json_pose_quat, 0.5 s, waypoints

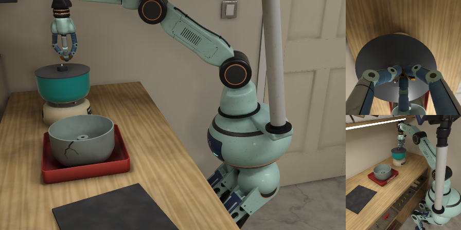R 569 -220 243, 0 0 -100, -85 52 -1, 10, tips 0 -12 146, 9 5 146, -14 8 147. Base. Camera 568 1246 585, -26 -89 -38, -96 28 0
{"arm": {"position": [0.569, -0.220, 0.243], "rotation": [0.001, -0.490, 0.872, -0.003], "gripper": 0.010, "thumb": [0.000, -0.012, 0.146], "index": [0.009, 0.005, 0.146], "middle": [-0.014, 0.008, 0.147]}, "base": [0.000, 0.000, 0.000]}

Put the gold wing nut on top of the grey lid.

{"arm": {"position": [0.587, -0.186, 0.243], "rotation": [0.003, -0.518, 0.856, -0.001], "gripper": 0.000, "thumb": [0.000, -0.001, 0.142], "index": [-0.002, -0.001, 0.139], "middle": [0.002, -0.002, 0.138]}}
